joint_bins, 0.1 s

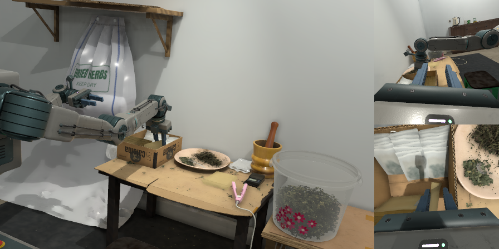R joints 69 -5 30 -3 -81 4, 882 -176 84, 31 0 -95, 0 -100 0, 28. L joints 51 5 63 94 -92 -81, 739 83 258, 0 -100 0, -97 0 -26, 40. Torso joints 291. Camera -548 -956 623, 88 40 -26, 44 -90 9

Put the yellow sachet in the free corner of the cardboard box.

127 128 132 128 125 128 64 128 128 128 128 128 128 92 128
